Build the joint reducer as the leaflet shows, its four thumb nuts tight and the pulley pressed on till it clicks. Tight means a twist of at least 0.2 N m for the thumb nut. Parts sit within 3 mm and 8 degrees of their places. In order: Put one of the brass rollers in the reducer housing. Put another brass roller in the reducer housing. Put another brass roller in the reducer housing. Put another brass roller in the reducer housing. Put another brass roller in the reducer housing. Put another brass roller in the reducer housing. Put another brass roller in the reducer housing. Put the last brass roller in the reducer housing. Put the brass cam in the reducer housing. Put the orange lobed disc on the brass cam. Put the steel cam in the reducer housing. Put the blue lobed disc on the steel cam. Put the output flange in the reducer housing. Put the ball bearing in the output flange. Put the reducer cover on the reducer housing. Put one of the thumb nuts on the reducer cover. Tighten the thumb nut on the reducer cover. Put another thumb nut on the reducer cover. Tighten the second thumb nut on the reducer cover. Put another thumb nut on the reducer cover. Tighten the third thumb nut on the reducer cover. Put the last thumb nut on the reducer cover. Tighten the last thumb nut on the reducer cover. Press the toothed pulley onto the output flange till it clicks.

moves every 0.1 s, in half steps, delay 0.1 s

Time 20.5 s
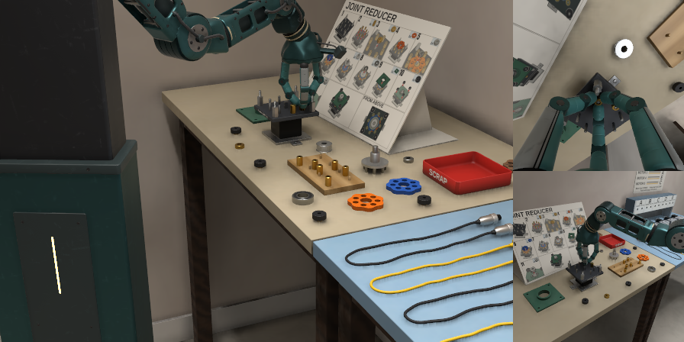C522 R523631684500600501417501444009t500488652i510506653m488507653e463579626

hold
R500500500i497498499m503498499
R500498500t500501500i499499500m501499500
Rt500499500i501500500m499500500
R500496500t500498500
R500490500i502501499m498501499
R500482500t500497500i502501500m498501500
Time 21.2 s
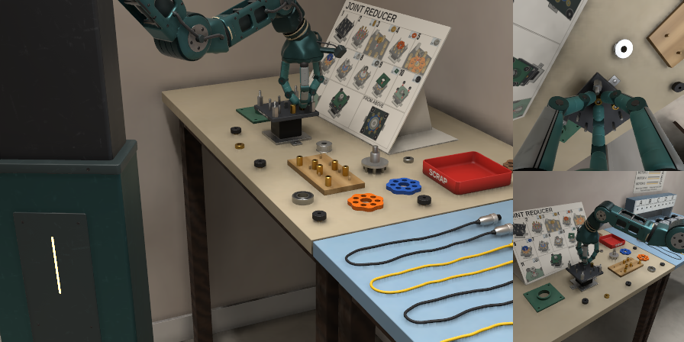C522 R523631684500600501417501444012t500486653i512507653m487508653e463579626

R500476500t500495500i505503500m496502500
R498472499t500496500i504502500m498501500
R498462489500504500500
R498460476500508500500
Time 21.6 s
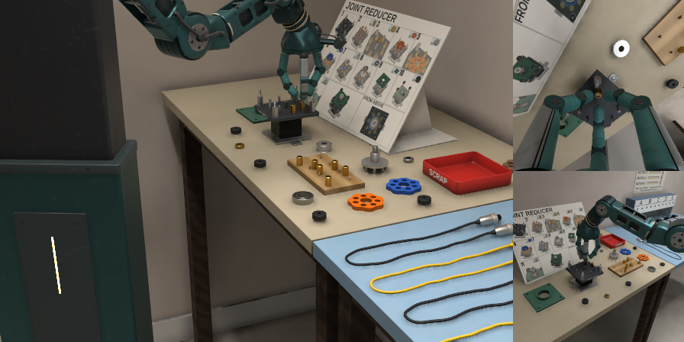C522 R523625684500600501417501444020t500482653i516509652m484509653e463579626

R496478446499514502500
R495500418499520502500
R494514405500522500500
R493520404500522500500
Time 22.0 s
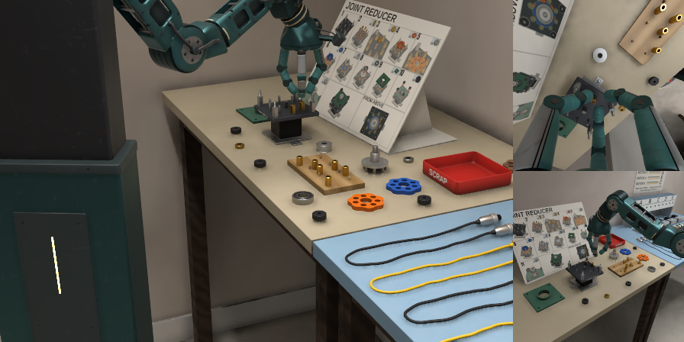C522 R522621670501600501411501455021t500481653i516509652m484509652e461583620

R493522404499522502500
R493524404497522500500
R493526404497522500500
R493528410499522502500
